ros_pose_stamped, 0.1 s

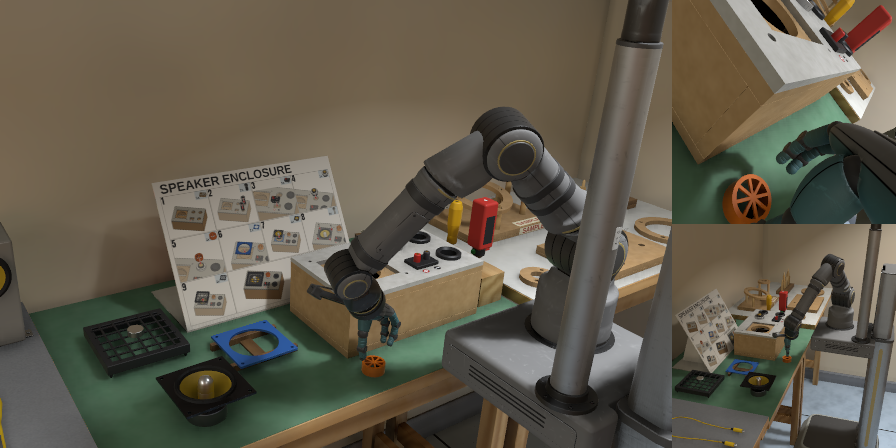R 270 257 53, 0 0 -100, 26 -97 0, 57, tips 12 5 104, 20 74 106, 5 74 105. Base. Camera -555 937 729, 76 -53 -38, -56 -83 5
pose: {position: {x: 0.2705, y: 0.2571, z: 0.0532}, orientation: {x: 0.991, y: 0.130, z: 0.001, w: 0.002}}
gripper: {position: 0.0566}
thumb: {thumb_x: 0.0125, thumb_y: 0.0051, thumb_z: 0.1045}
index: {index_x: 0.0199, index_y: 0.0741, index_z: 0.1056}
middle: {middle_x: 0.0051, middle_y: 0.0743, middle_z: 0.1052}
base: {forward: 0.0000, left: 0.0000, turn_left: 0.000}

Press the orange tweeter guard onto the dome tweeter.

pose: {position: {x: 0.2721, y: 0.2563, z: 0.0448}, orientation: {x: 0.991, y: 0.130, z: 0.001, w: 0.002}}
gripper: {position: 0.0563}
thumb: {thumb_x: 0.0126, thumb_y: 0.0047, thumb_z: 0.1045}
index: {index_x: 0.0194, index_y: 0.0744, index_z: 0.1056}
middle: {middle_x: 0.0050, middle_y: 0.0745, middle_z: 0.1052}
base: {forward: 0.0000, left: 0.0001, turn_left: 0.000}
